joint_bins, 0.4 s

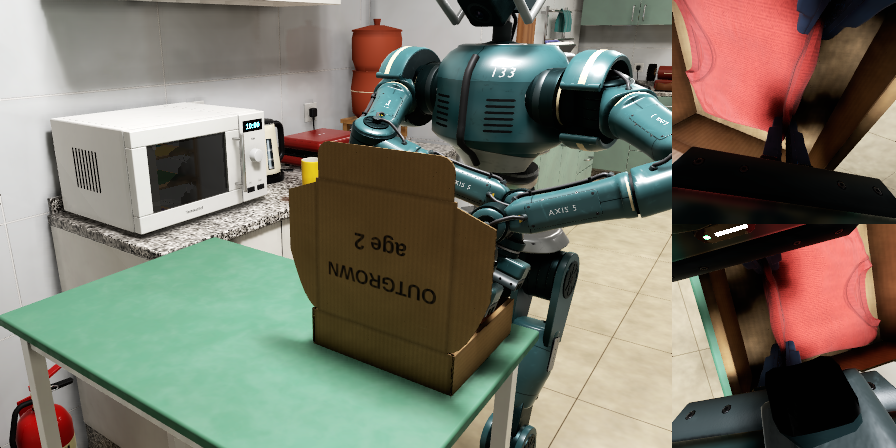R joints 75 -22 -111 83 65 -92 101, 307 139 44, 31 -21 -93, 14 -96 26, 7. L joints 77 50 -106 115 61 -54 -97, 419 152 44, 22 -22 -95, -13 96 -25, 7. Torso joints 487. Base. Camera 1154 627 528, -68 -66 -32, -70 71 0

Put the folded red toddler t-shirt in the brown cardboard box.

123 124 127 120 125 129 126 14 126 131 126 127 126 131 126 14 128 128 128 128
